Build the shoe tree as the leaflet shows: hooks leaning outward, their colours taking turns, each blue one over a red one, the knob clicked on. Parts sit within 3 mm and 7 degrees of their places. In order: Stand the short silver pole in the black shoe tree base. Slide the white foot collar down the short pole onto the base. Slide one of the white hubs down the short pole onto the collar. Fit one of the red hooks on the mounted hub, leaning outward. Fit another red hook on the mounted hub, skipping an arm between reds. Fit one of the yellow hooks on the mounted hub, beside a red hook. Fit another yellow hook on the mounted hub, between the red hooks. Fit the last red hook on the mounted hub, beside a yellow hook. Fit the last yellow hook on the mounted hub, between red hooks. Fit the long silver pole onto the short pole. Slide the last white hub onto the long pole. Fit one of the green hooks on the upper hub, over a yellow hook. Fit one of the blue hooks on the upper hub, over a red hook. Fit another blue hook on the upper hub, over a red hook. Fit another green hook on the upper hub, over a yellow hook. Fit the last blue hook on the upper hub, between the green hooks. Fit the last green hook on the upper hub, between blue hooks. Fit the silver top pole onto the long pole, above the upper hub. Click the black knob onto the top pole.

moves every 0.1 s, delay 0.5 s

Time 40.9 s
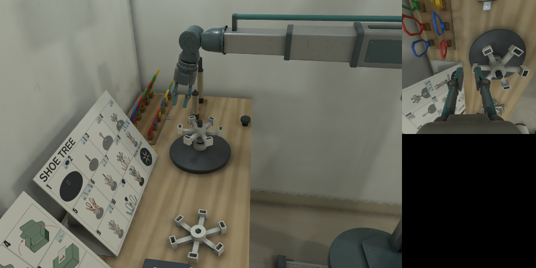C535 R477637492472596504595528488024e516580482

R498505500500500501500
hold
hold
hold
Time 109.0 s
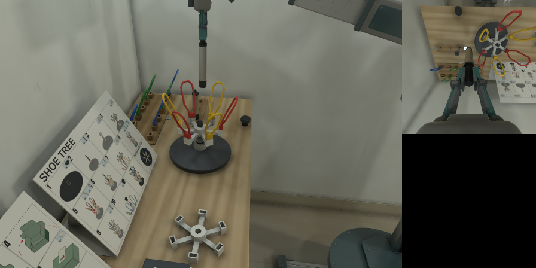C535 R502585507500600500491500400015e524533498

R497527467500499500500
R498521481
R499514492
R500507497
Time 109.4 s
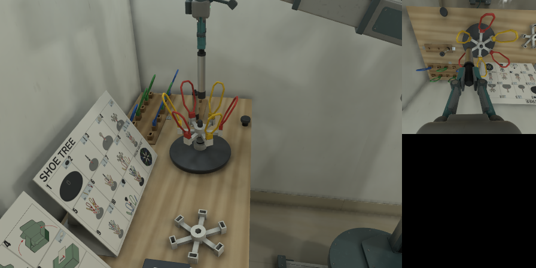C535 R500588489500600500493500400015e523538480

hold
R500501500
hold
hold
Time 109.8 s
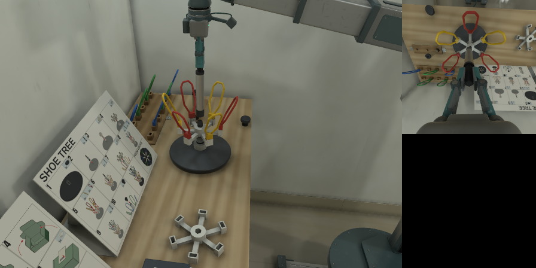C535 R499597478500600500494500400015e523544472

R500501500
R500503500
R500505500
R500507500
R500508500
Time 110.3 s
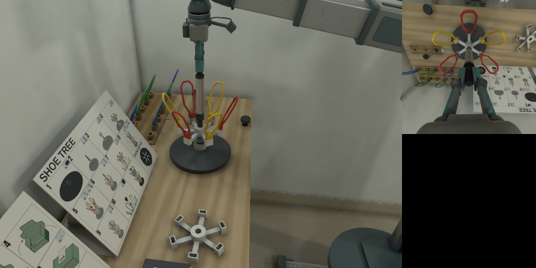C535 R499598478500600500494500400015e523545472

R500508500
R500509500
R500510500500501500500
R500510500500502500500
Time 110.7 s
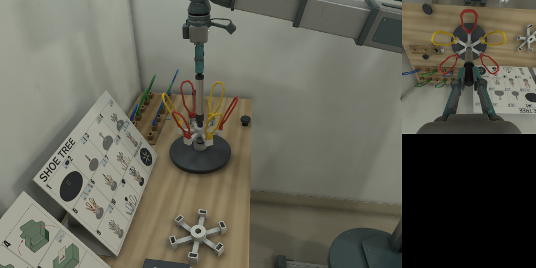C535 R499600478500600500494500400015e523546472

R500510500500503500500
R500509500500503500500
R500507500
R500504500500502500500
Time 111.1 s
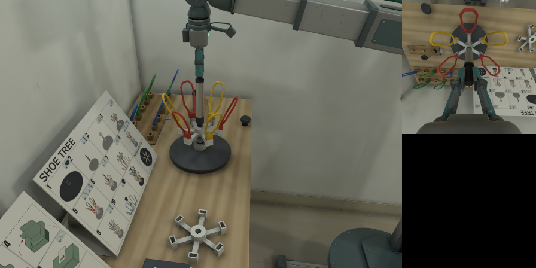C535 R499603478500600500493500400015e523549472

hold
hold
hold
R500501500500500500521
